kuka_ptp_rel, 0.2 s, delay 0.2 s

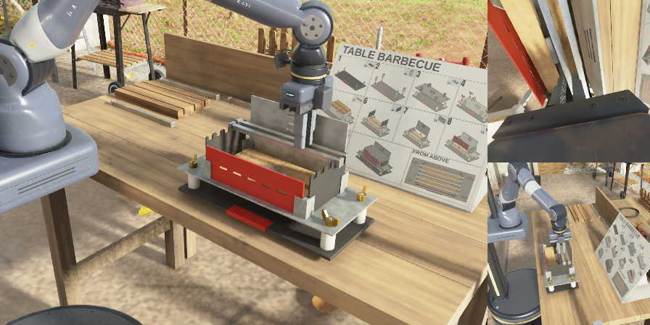R joints 59 52 58 0 70 -149, 353 -493 168, 0 1 -100, 100 0 0, 15. Torso joints 533. Base. Camera -437 -985 582, 69 56 -45, 64 -77 2

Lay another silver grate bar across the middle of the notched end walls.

PTP_REL {A1 -0.97, A2 -1.87, A3 -1.11, A4 0.33, A5 2.76, A6 0.90}
